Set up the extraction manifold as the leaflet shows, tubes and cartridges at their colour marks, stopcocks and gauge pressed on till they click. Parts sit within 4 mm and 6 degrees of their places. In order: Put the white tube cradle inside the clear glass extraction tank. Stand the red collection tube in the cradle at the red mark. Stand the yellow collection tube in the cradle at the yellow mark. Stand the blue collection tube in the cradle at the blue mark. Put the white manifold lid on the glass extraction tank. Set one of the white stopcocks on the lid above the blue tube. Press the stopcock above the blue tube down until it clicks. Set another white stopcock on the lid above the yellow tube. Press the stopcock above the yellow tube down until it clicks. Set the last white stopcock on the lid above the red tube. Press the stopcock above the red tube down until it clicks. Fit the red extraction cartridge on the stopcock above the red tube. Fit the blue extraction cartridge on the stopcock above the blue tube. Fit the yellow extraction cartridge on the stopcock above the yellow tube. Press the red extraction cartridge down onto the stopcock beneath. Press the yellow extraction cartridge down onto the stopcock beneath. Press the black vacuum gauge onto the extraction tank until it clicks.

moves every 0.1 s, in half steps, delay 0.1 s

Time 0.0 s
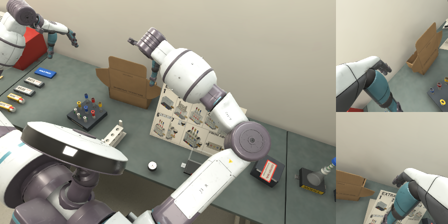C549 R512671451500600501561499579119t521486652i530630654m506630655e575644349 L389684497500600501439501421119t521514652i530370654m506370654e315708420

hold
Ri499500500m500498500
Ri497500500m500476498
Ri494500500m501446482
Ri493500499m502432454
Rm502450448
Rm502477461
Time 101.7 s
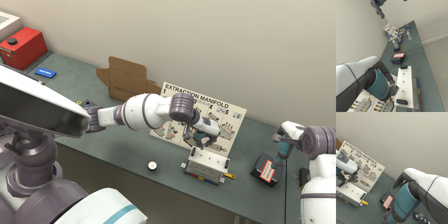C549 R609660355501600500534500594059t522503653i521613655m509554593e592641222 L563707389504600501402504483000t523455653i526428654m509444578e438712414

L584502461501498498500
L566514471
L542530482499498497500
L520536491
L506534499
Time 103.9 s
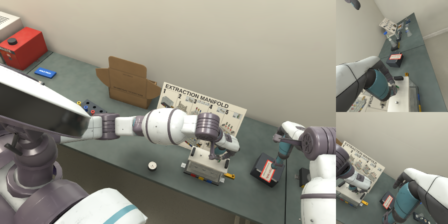C549 R609660355501600500534500594059t522503653i521613655m509554593e592641222 L581718382499600507402500481000t523455653i526428655m509444578e456710404

L500512500
L500510500
L499512502
L499514502
L500514500
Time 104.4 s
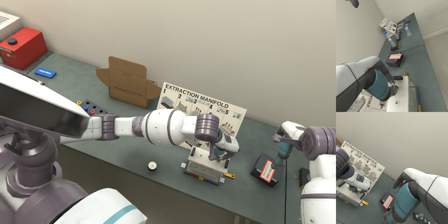C549 R609660355501600500534500594059t522503653i521613655m509554593e592641222 L581720382499600507402500481000t523455652i526428654m509444578e455710404

L500514500
Le495500504
hold
hold
L499508502t504485495i502516494
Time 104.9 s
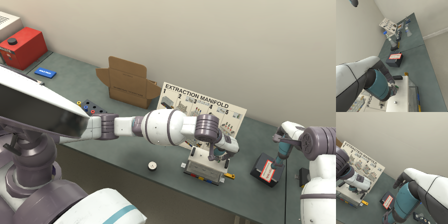C549 R609660355501600500534500594059t522503653i521613655m509554593e592641222 L581720382499600507402501481000t522455652i525428654m509444578e455710404

L499504502t501495498i500506498
L500504500t500501500i500499500
L500502500
Li500499500
L500500500t500501500i500499500
Lt500502500i500498500
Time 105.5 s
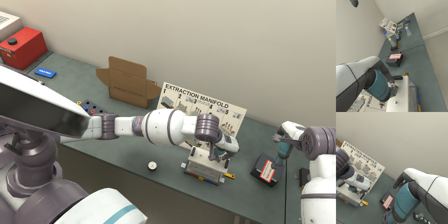C549 R609660355501600500534500594059t522503653i521613655m509554593e592641222 L581720382499600507402500481001t522457653i525426655m509444578e455710404

Lt500503500i500498500
L500498500
L500492500m500501502
L499482502498500499500t500502500i499499500m500501507
L497474501498500496500m500499508
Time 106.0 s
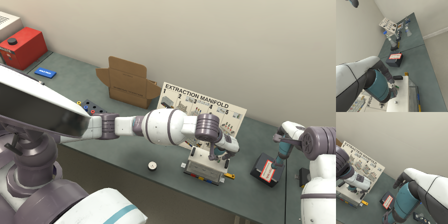C549 R609660355501600500534500594059t522503653i521613655m509554593e592641222 L581719382499600507402500481005t522460653i525424655m509444578e456710404

L487476499494500494500i499499500m500500507
L476484497493500493500i499499500m500500503
L472494499493500493500m500500503
L478498498494500494500m500500503
L487500499
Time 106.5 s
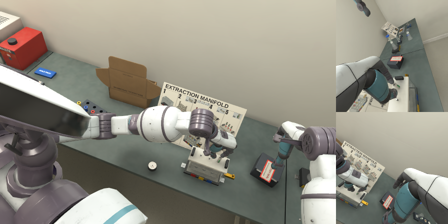C549 R609660355501600500534500594059t522503653i521613655m509554593e592641222 L577714382504600502402504481007t522461653i524422655m509445587e451712405

Lm500500503
hold
Lm500500502
Lm500501502
hold
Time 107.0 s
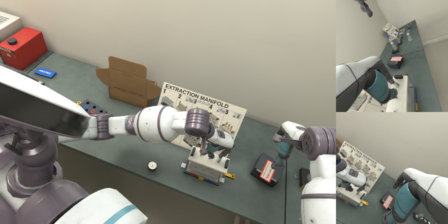C549 R609660355501600500534500594059t522503653i521613655m509554593e592641222 L575714381505600501402505481007t522461653i524422655m509445592e449713406

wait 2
L503502499
L506506499
L504508500
L502508501
L500506500
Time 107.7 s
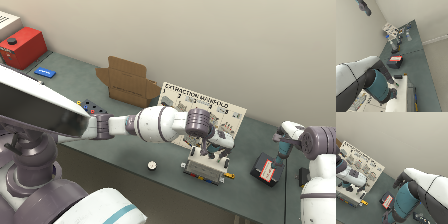C549 R609660355501600500534500594059t522503653i521613655m509554593e592641222 L576715381505600501402505481007t522461653i524422655m509446593e450713405

L498504499
hold
hold
L500508500
L500512500
L499514502
